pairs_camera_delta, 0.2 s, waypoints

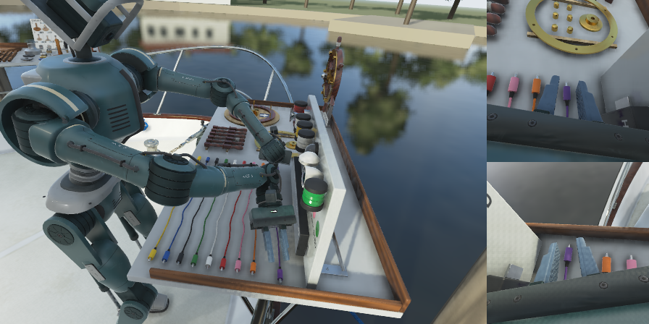R 86 232 693, 12 92 -37, -98 5 -20, 27. L 130 -13 1101, 16 11 98, 97 18 -18, 27. Base. Camera 1494, 6 -85 -52

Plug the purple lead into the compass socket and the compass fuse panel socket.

R: position x=+3 y=+33 z=+14 rotation rx=+0.0 ry=-0.2 rz=-0.2 | L: position x=+3 y=+30 z=+18 rotation rx=+0.0 ry=+0.1 rz=+0.0 | base forward=-1 left=+0 turn_left=+0.0
